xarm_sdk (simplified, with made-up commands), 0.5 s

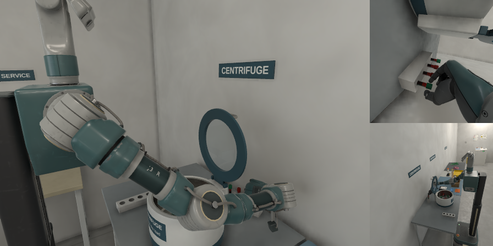R 685 -118 86, 71 42 -57, -51 86 -1, 11, tips 15 28 124, 15 65 126, 6 43 74, -10 40 66, -22 39 59. Base. Camera 59 -653 605, 46 85 -25, 87 -48 -3
arm.set_servo_cartesian([685.3, -117.6, 85.8, -179.5, 55.1, -148.9])
arm.set_gripper_position(98)
arm.move_thumb(14.8, 28.0, 124.3)
arm.move_index(15.1, 64.7, 125.9)
arm.move_middle(6.4, 43.5, 74.2)
arm.move_ring(-9.6, 39.8, 66.0)
arm.move_little(-21.7, 39.2, 59.3)
base.move(0.0, 0.0, 0.0)

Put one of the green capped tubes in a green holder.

arm.set_servo_cartesian([687.7, -115.8, 85.6, -179.4, 55.0, -148.8])
arm.set_gripper_position(0)
arm.move_thumb(14.8, 34.3, 124.3)
arm.move_index(16.3, 54.5, 126.1)
arm.move_middle(6.3, 43.5, 74.3)
arm.move_ring(-9.6, 39.8, 66.1)
arm.move_little(-21.6, 39.2, 59.4)
